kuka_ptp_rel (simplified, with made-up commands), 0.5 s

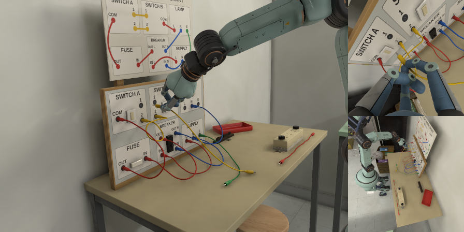R joints -33 -6 106 126 -38 51, 516 180 271, 74 -3 -67, -65 -25 -72, 12, tips 0 27 99, 8 3 143, -6 1 142. Torso joints 92. Base. Camera -84 804 425, 65 -73 -21, -75 -66 -6

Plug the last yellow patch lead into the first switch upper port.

PTP_REL {A1 1.11, A2 7.45, A3 -10.38, A4 3.80, A5 -6.02, A6 1.15}
GRIP(10.5)
